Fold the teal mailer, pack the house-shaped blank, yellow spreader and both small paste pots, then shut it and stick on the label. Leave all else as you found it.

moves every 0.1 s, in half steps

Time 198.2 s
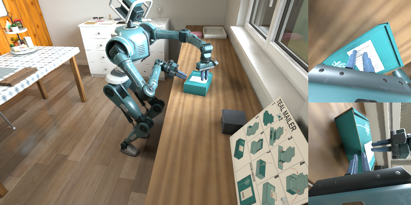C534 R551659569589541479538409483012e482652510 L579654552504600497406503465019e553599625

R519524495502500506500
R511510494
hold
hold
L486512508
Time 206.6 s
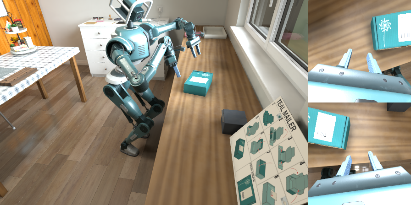C534 R533634528538591482497482402050e475620483 L576633610534593485429514431045e549591693

hold
hold
hold
hold
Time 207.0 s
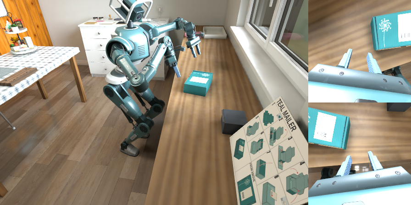C534 R533634528538591482497482402050e475620483 L576633610534593485429514431045e549591693

done
